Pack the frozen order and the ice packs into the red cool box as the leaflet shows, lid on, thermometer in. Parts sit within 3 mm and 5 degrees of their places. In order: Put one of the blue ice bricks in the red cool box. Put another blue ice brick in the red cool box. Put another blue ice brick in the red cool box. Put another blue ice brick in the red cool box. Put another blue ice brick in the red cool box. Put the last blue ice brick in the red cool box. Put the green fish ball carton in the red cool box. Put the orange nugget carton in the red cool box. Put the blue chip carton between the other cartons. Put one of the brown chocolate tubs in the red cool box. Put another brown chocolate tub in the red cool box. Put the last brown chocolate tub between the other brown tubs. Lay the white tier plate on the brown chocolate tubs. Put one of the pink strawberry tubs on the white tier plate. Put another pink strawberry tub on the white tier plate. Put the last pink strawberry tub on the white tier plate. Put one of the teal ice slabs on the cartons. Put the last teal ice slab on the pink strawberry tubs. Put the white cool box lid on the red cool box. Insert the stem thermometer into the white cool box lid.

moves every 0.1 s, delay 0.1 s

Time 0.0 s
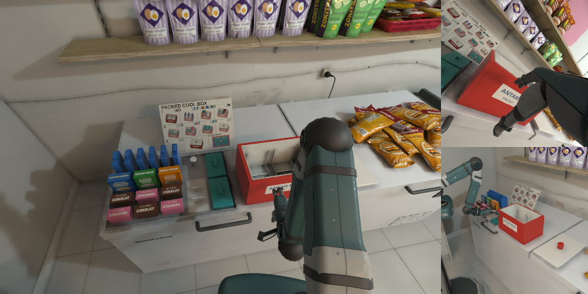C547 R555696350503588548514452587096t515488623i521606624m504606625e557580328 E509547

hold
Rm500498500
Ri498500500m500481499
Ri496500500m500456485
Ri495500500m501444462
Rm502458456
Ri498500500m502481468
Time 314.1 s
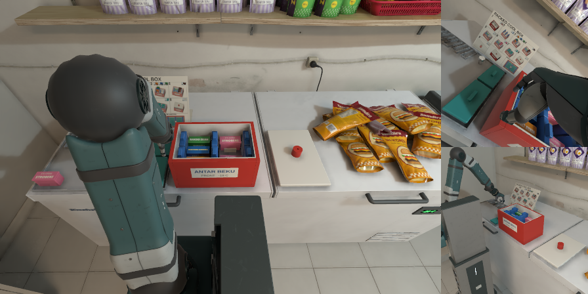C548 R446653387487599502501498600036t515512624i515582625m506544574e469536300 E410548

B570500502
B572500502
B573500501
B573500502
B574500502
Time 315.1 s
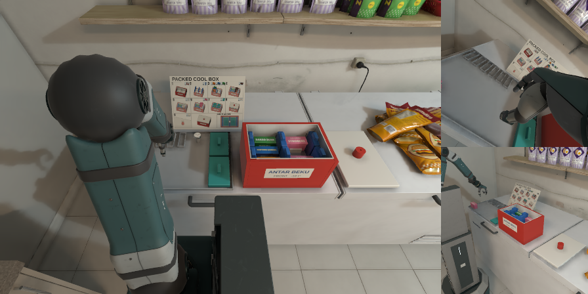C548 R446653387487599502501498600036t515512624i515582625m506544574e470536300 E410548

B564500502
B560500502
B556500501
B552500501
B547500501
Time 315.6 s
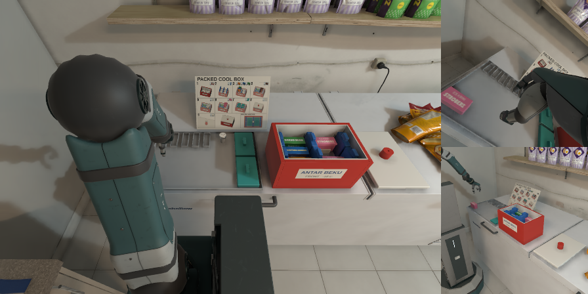C548 R446653387487599502501498600036t515512624i515582625m506544574e469536300 E410548

B542500501
B536500501
B530500501
B524500500
B518500500
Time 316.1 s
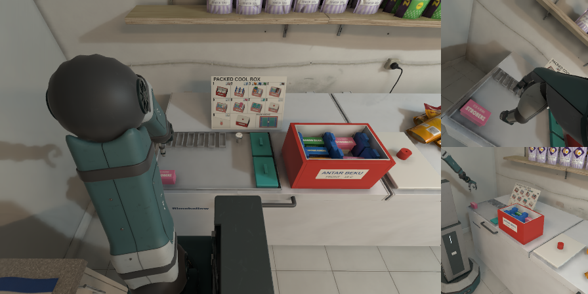C548 R446653387487599502501498600036t515512624i515582625m506544574e467536300 E410548

B512500500
hold
hold
hold
hold
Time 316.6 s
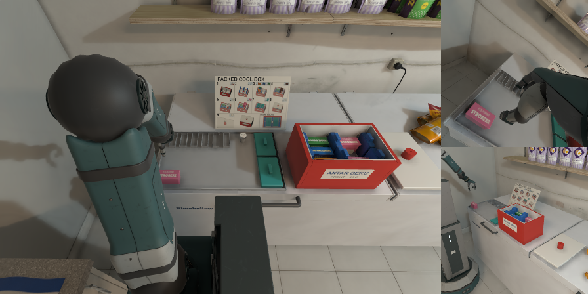C548 R446653387487599502501498600036t515512624i515582625m506544574e465536300 E410548

hold
hold
hold
R498509500t500497500i500503500
R496519500500500501500
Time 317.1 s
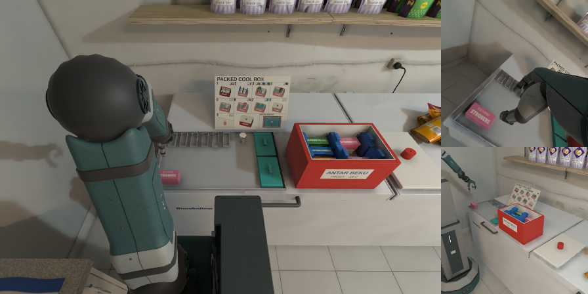C548 R446654388487599502501498600036t515512624i515582625m506544574e466536300 E410548

R494532500
R492542500500500502500
R490549500
R490551500500500502500
R493549500
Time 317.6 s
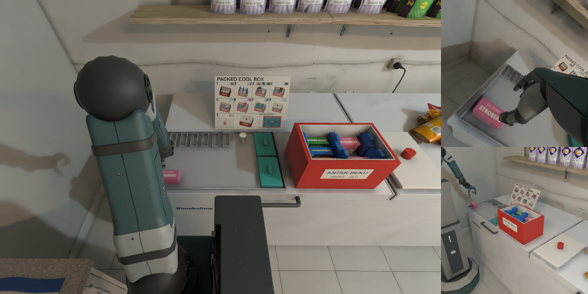C548 R442674387484599502501498600040t515509624i515584625m506544574e462544315 E410548

R495545500501500501500
R497535500
R498523500
R500511499
hold
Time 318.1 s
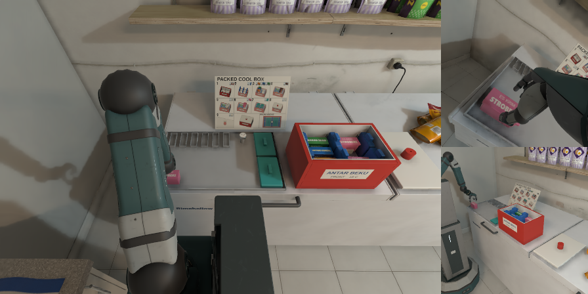C548 R440693387483599502501498600040t515509624i515584625m506544574e458558332 E410548

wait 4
R499500500
hold
hold
hold
R499507500
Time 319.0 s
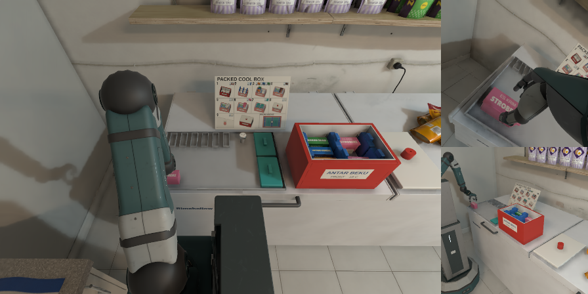C548 R440693388483598503501498600040t515509624i515584625m506544574e457558333 E410548

R499514500
R499517500
R500515500
R500509499
hold
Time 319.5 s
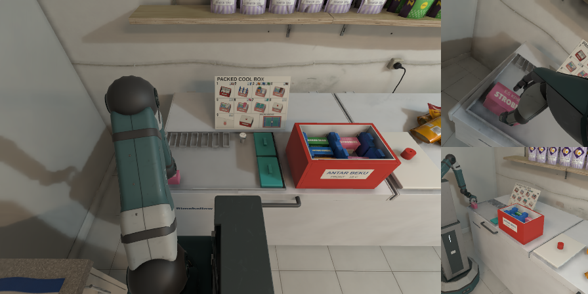C548 R439700387483598502501498600040t515509624i515584625m506544574e456564337 E410548

hold
R500500500
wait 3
Rt500512500i500488500
hold
Rt500512500i500488500
Rt501499500i501499500
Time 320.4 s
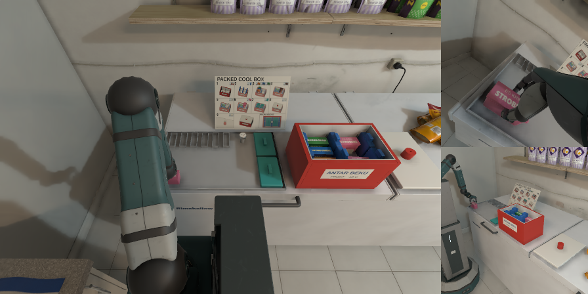C548 R439701387483598503501498600029t515517625i515576625m506544574e456564338 E410548

Rt501506499i502492499m500500499
Rt501515497i502484497m500500497
Rt501521495i502479495
Rt501520496m500500497
R500496500t501521496i502478495m500500497
R500489500m500500497
R500479500m500500497
R500468500
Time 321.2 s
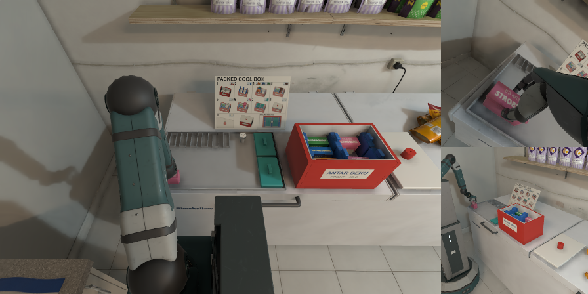C548 R439699387483598502501498600027t515517624i514574625m506544569e456563337 E410548

R499460503m500500497
R497454508
R495451514500500500500
R494452520t501522495m500500497
R493453523
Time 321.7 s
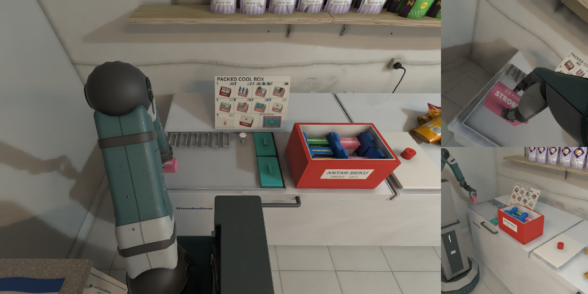C548 R438677391483598503501497600027t515517624i514574625m506544566e459548322 E410548

R493454524
R493455523
R493457522500500500500
R494464519
R496475514
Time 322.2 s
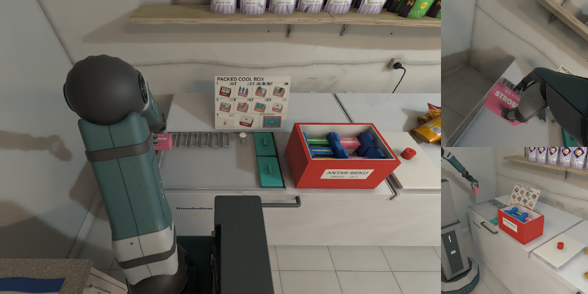C548 R435653403482598502500498600027t515517624i514574625m506544563e461542311 E410548

R498485508
hold
hold
hold
B499500500
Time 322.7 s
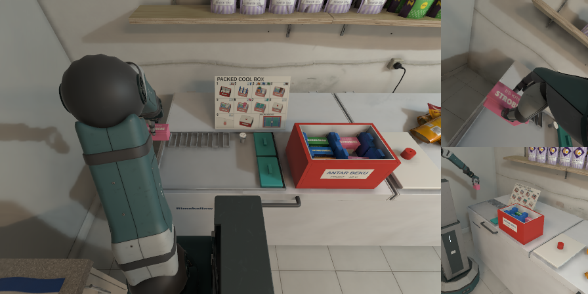C548 R434646407482598502500498600027t515517624i514574625m506544563e462541310 E410548

B495500500
R500499500 B489500500
B484500500
R501499500 B478500500
B473500500
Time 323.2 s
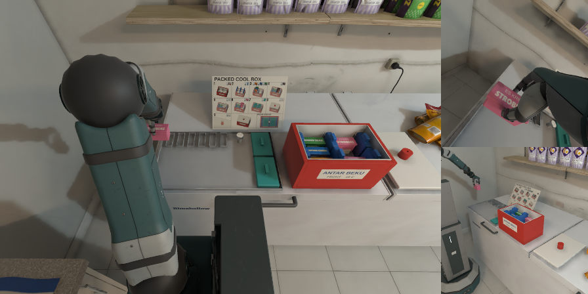C548 R434646407482598502500498600027t515517624i514574625m506544563e461541310 E410548

B467500500
B462500500
B457500500
B453500500
B449500500
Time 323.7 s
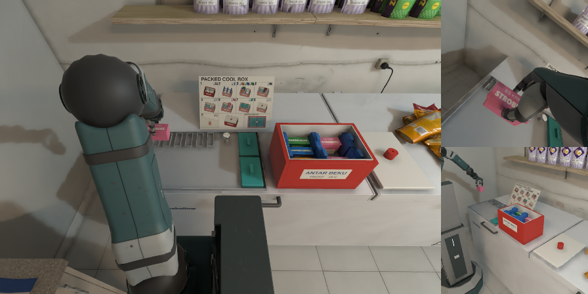C548 R434646407482598502500498600027t515517624i514574625m506544563e459541310 E410548

B445500500
B441500500
B437500500
B434500499
B432500499
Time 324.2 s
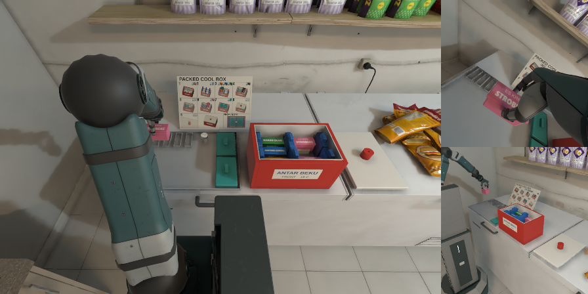C548 R434646407482598502500498600027t515517624i514574625m506544563e458541310 E410548

B430500500
B428500500
B426500500
B426500500
B426500500
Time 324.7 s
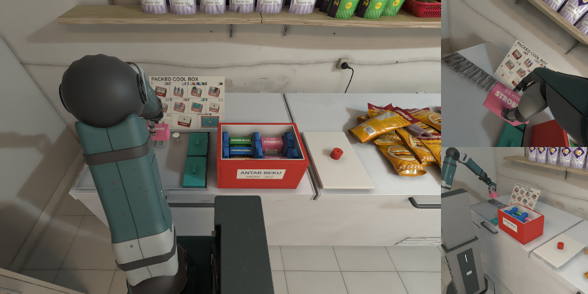C548 R434646407482598502500498600027t515517624i514574625m506544563e458541310 E410548

B425500500
B425500500
B426500500
B428500500
B430500500
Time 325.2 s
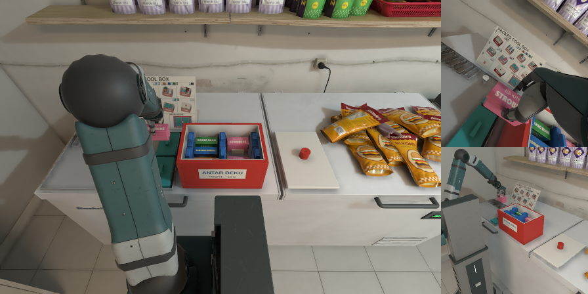C548 R434646407482598502500498600027t515518624i514574625m506544563e458541310 E410548

B432500500
B434500500
B437500500
B440500499
B444500499
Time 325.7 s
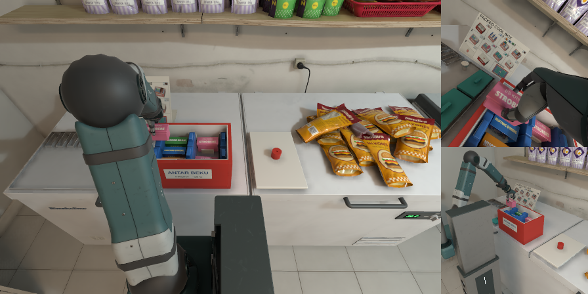C548 R434646407482598502500498600027t515517624i514574625m506544563e458541310 E410548

B448500500
B453500500
B457500500
B462500500
B467500500
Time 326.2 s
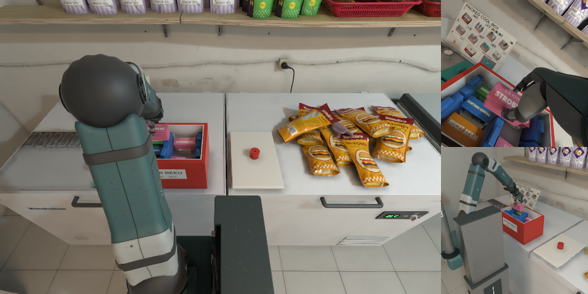C548 R434646407482598502500498600027t515517624i514574625m506544563e459541310 E410548

B472500500
B477500500
B483500500
B488500500
hold
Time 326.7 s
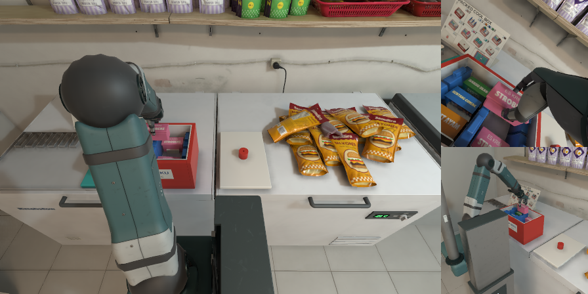C548 R433646407482598502500498600027t515518624i514574625m506544563e461541310 E410548

hold
hold
hold
Rt500522496i504478495m500501500
hold
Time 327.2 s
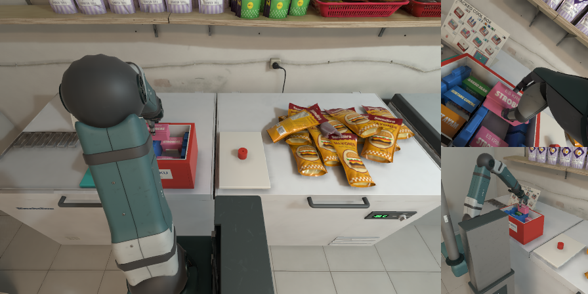C548 R434646407482598502500498600027t515518624i514574625m506544563e462541310 E410548

hold
R507502499500500499500
R515505498501500497500
R517509498501499497500t503522495
R515514498501499497500
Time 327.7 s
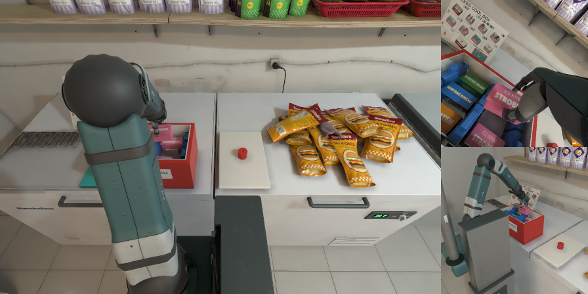C548 R438647407484599503500497600027t512517624i516574625m506545563e462541310 E410548

R510516499
R505515500t504522496i501479495
R502509500
hold
hold
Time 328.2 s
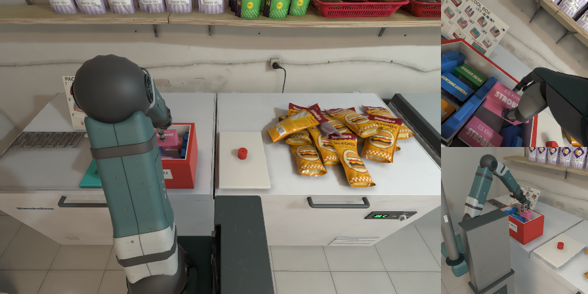C548 R441654406487599504499496600027t514517625i515574625m506545563e463542313 E410548

hold
hold
R501507500499501501500
R502516500499503502500
R502525500500503502500
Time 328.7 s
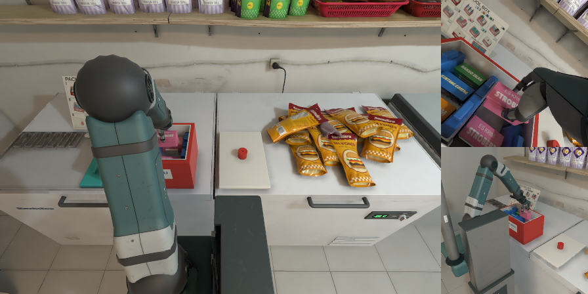C548 R441656407486599503501497600027t514517625i515574625m506545563e463543314 E410548

R502531500500502501500
R501533500
R501531500
R500525500t503522495
R500518500
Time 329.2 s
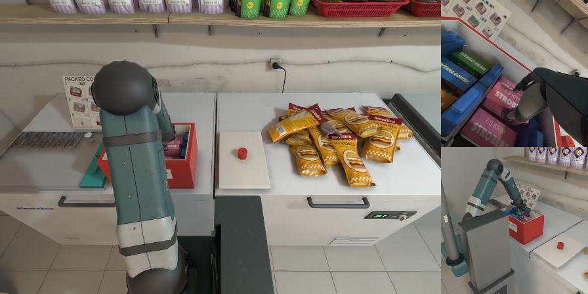C548 R442673406485599503503497600027t514517625i515574625m506545563e462550324 E410548

R500515500
R501514499
R501512499
R501510499
R501506500
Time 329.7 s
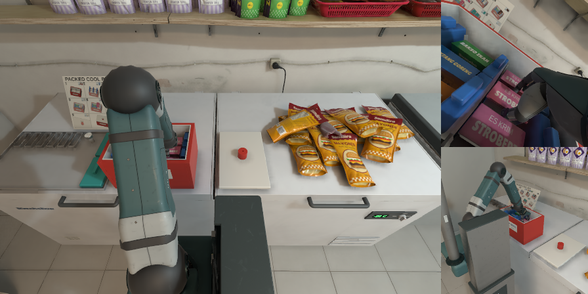C548 R442681406485599503503497600027t515518624i515574625m506545563e461555330 E410548

hold
hold
R500500500
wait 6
R500500500
Rt501515497i502485497
Rt500504500i500495500
R500499500t500499500i500501500
R500493500t500499500i500502500
R501486500
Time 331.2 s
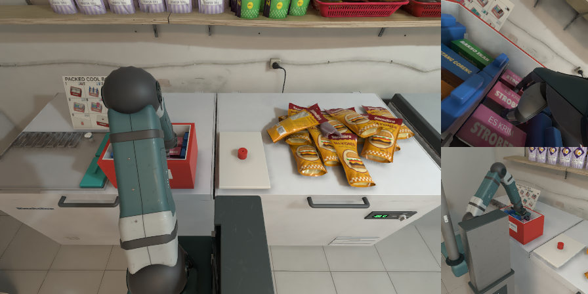C548 R442681406485599503503497600030t515516625i515576626m506545563e461555330 E410548

R501477499
R500469499m500500502
R500461500t500501500m500499505
R500458501m500500506
R503464505m500500506
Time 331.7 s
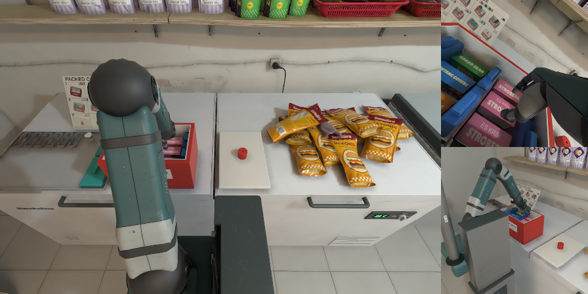C548 R442665406485599504503497600029t515516624i515577626m506544566e462548322 E410548

R506474510499500499500m500500506
R513486521499500497500m500499505
R519493530499500496500
R524497537499500496500
R527498541499500495500
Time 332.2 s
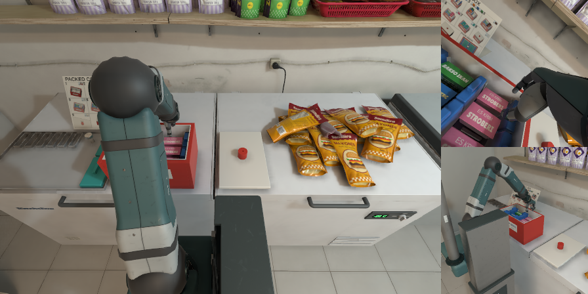C548 R449655416489599502503498600029t515517624i515577626m506543574e465546319 E410548

R529498542500499495500
R529498541500499495500
R527498539500499496500
R524498535500499496500
R519498526500499497500
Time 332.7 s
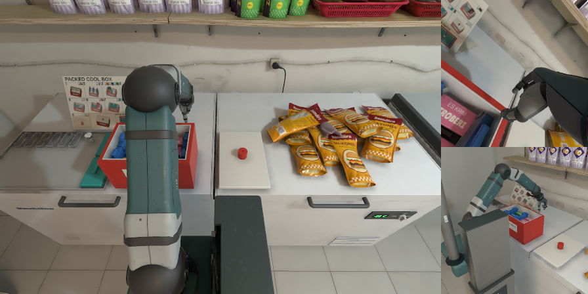C548 R463654438497600500502500600029t515517624i515577626m506543574e469556332 E410548

R513498516
R506499507
R502500502
R501500500500500500500
hold
